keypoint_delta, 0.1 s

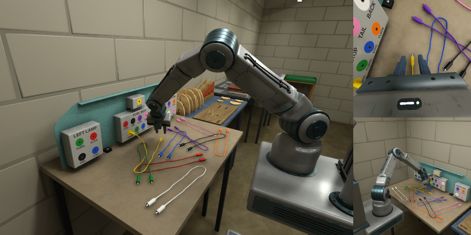R -62 430 881, 6 87 50, 99 -1 -11, 30. Base. Camera 492, 2 37 93, 100 -4 0

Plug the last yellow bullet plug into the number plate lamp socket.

R494529495506500503505500498 B500500500
